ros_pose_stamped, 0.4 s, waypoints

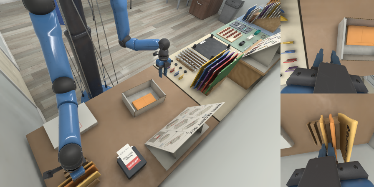R 596 -518 141, -2 -20 -98, 99 -12 0, 8. L 484 263 132, 29 -11 -95, -36 -93 0, 28. Base. Camera 833 -425 914, -36 46 -81, 72 69 7
right_pose: {position: {x: 0.5955, y: -0.5177, z: 0.1414}, orientation: {x: 0.743, y: 0.661, z: -0.075, w: 0.069}}
right_gripper: {position: 0.0084}
left_pose: {position: {x: 0.4837, y: 0.2628, z: 0.1323}, orientation: {x: 0.971, y: -0.181, z: 0.152, w: 0.030}}
left_gripper: {position: 0.0277}
base: {forward: 0.0000, left: 0.0000, turn_left: 0.000}

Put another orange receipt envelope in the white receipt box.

right_pose: {position: {x: 0.5904, y: -0.4863, z: 0.1939}, orientation: {x: 0.746, y: 0.658, z: -0.068, w: 0.081}}
right_gripper: {position: 0.0000}
left_pose: {position: {x: 0.4852, y: 0.2618, z: 0.1320}, orientation: {x: 0.971, y: -0.181, z: 0.151, w: 0.030}}
base: {forward: 0.0003, left: -0.0001, turn_left: 0.000}
